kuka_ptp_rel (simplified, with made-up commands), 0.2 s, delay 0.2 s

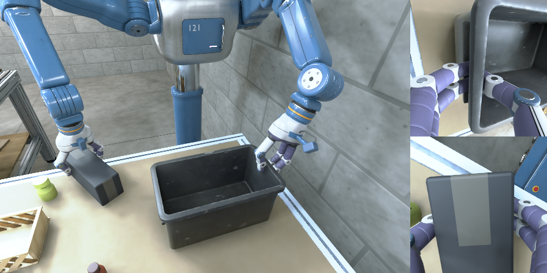R joints 139 56 106 -74 -51 -98, 408 -465 44, -17 -10 -98, -52 86 0, 64, tips 0 -45 145, 12 37 146, -12 37 146. L joints 116 -15 59 37 -54 82, 663 1 125, 0 -41 -91, 0 -91 41, 1, tips 0 5 144, 12 -13 146, -12 -13 145. Torso joints 797. Camera 1000 -277 516, -76 27 -59, 32 95 1

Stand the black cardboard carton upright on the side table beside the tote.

R: PTP_REL {A1 1.00, A2 0.14, A3 0.34, A4 0.09, A5 -0.85, A6 0.02}
R: GRIP(49.2)
L: PTP_REL {A1 0.04, A2 -0.02, A3 0.06, A4 0.03, A5 0.03, A6 -0.01}
L: GRIP(0.0)
